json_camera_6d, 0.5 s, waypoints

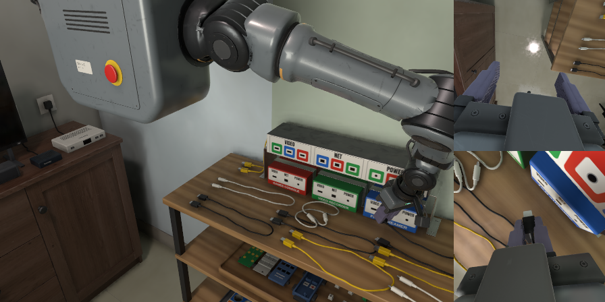R 429 178 979, -9 63 77, 95 -18 26, 19. L -262 -263 1280, 5 89 46, 80 25 -55, 94. Base. Camera 704, -5 -89 -46
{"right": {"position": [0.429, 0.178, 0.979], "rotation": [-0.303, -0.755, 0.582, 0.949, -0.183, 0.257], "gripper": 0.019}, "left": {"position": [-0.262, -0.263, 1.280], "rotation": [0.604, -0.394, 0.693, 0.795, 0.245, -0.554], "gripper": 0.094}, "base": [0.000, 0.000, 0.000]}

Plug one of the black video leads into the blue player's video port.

{"right": {"position": [0.419, 0.174, 0.991], "rotation": [0.023, -0.799, 0.600, 0.998, -0.020, -0.065], "gripper": 0.000}, "left": {"position": [-0.262, -0.263, 1.280], "rotation": [0.604, -0.394, 0.693, 0.795, 0.245, -0.554], "gripper": 0.094}, "base": [0.000, 0.000, 0.000]}
